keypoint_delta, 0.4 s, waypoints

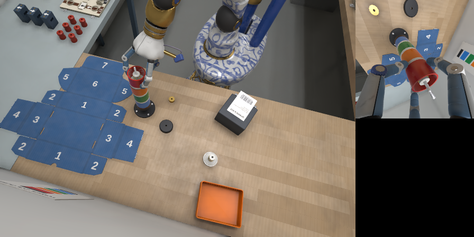R -93 505 361, -33 89 -32, -63 -45 -64, 50, tips 0 -25 146, 32 18 147, -33 18 146. Base. Camera 718, 5 92 39, 100 -5 0

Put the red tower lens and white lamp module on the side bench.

R504392496491494490510507508t500511496i486493496m514493496 B500500500
